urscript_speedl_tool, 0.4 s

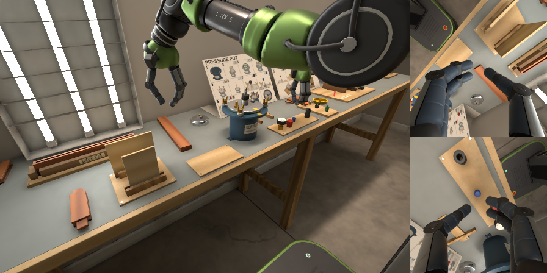R 400 319 849, 1 100 -8, 14 -8 -99, 25, tips 0 -22 146, 12 21 147, -12 20 146. L -112 185 534, 0 100 0, -97 0 25, 19, tips 0 18 145, 12 -18 147, -12 -17 147. Base. Camera 428, -2 50 87, 100 4 0

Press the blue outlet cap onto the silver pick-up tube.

speedl(in_tool([0.001, -0.003, 0.043, 0.00, 0.00, 0.00]), a=5) # right
rq_move(204) # right
set_thumb([0.000, 0.000, 0.000]) # right
set_index([0.000, 0.000, 0.000]) # right
set_middle([0.000, 0.000, 0.000]) # right
speedl(in_tool([0.000, 0.000, 0.000, 0.00, 0.00, 0.00]), a=5) # left
rq_move(217) # left
set_thumb([0.000, 0.000, 0.000]) # left
set_index([0.000, 0.000, 0.000]) # left
set_middle([0.000, 0.000, 0.000]) # left
set_base([0.000, 0.000, 0.000])
